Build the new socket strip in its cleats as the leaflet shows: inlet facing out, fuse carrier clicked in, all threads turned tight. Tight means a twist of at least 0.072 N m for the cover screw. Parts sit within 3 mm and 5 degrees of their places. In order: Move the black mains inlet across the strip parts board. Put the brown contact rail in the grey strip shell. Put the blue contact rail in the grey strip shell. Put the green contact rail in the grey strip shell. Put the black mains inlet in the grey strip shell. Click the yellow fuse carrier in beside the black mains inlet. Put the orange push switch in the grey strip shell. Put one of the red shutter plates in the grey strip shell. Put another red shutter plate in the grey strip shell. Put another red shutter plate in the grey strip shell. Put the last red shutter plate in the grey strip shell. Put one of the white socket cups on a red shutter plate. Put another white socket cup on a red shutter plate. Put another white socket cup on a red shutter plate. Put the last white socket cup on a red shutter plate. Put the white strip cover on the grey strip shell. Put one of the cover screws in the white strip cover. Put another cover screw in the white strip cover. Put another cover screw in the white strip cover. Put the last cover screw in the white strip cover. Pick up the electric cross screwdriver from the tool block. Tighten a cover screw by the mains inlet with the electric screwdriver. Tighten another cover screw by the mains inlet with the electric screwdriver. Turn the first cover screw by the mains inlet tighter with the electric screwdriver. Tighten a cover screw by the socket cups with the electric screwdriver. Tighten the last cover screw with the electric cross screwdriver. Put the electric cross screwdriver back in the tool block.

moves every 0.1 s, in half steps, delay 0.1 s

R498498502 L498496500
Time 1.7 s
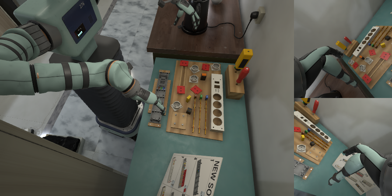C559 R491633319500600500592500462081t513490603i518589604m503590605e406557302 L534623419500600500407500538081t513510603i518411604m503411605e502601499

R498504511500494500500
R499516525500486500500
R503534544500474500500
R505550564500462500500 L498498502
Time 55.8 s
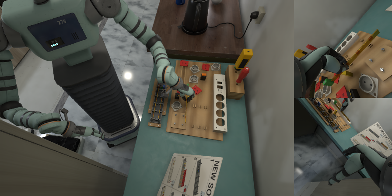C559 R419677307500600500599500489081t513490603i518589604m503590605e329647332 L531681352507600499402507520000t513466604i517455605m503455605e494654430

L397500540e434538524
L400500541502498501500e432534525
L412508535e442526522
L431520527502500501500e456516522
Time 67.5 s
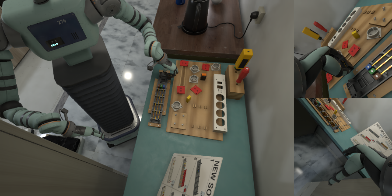C559 R419677307500600500599500489081t513490603i518589604m503590605e329647332 L515682395495600506402494521019t513477604i518445605m503445605e482651467

L471514576507498504500e468466568
L478528553505498503500e475474547
L488536529
L495536512502500501500
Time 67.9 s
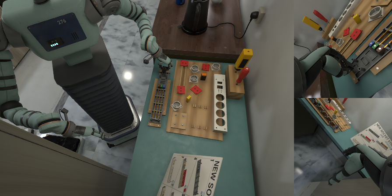C559 R419677307500600500599500489081t513490603i518589604m503590605e329647332 L509686409493599511402491519019t513477604i518445605m503445605e476644482

L499528504
L498518501
L498510501
L498502501
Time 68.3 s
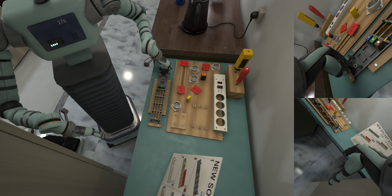C559 R419677307500600500599500489081t513490603i518589604m503590605e329647332 L509693410492599512402490519019t513477604i518445605m503445605e474643483

hold
hold
hold
L500500500497500497500
L500502500494502495500
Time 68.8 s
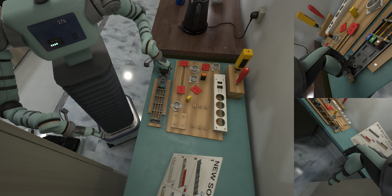C559 R419677307500600500599500489081t513490603i518589604m503590605e329647332 L509693410493599511402490519019t513477604i518445605m503445605e474644483

L498502501
L498502501
hold
L500498500
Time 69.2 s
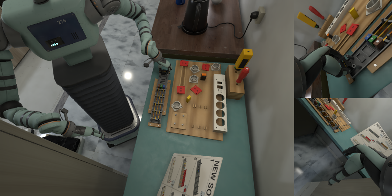C559 R419677307500600500599500489081t513490603i518589604m503590605e329647332 L509694410494599509402492520019t513477604i518445605m503445605e474643484

hold
L499498498
L498498501494500495500
L497500505488500493500
